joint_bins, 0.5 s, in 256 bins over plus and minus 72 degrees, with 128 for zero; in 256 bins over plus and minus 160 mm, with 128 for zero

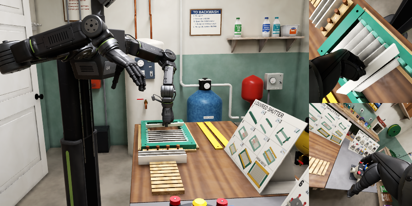R joints 121 105 -105 123 -101 71 -161, 400 -440 413, 0 0 -100, 100 0 0, 81, tips 13 -10 103, 18 89 104, 3 90 105, -11 90 102, -24 88 86. L joints 68 51 -117 116 55 -63 10, 310 233 90, -25 61 -75, -29 70 66, 0, tips 13 -32 103, 20 -44 105, 5 -44 105, -9 -35 47, -18 -35 43. Torso joints 902. Base. Camera 747 -1185 539, -32 92 -21, 94 33 -2

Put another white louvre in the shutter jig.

128 128 128 128 128 128 128 255 128 128 128 128 128 128 128 128 128 128 128 128 128 128 128 127 130 127 127 126 130 126 0 128 128 128 128 128 128 128 128 128 128 128 128 128 128 128 128 128 128 128
